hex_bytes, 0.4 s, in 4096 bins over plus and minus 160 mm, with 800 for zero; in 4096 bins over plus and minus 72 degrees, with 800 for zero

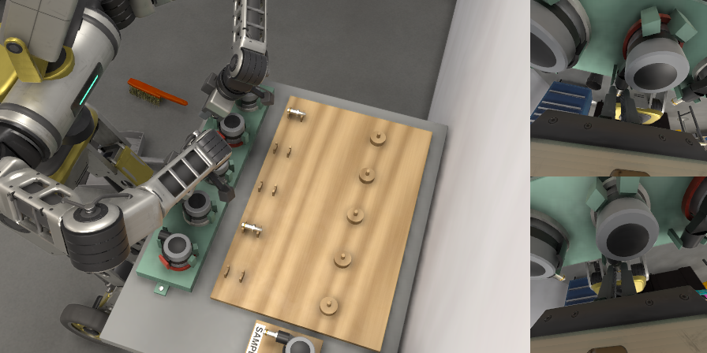R -197 1114 668, -47 87 16, -32 0 -95, 10. L -131 1115 864, -47 87 16, -32 0 -95, 10. Base. Camera 1174, 0 85 53, 100 0 0

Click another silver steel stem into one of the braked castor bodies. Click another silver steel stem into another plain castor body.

8258027EE800800800FFF8247FE7DF800800800FFF800800800
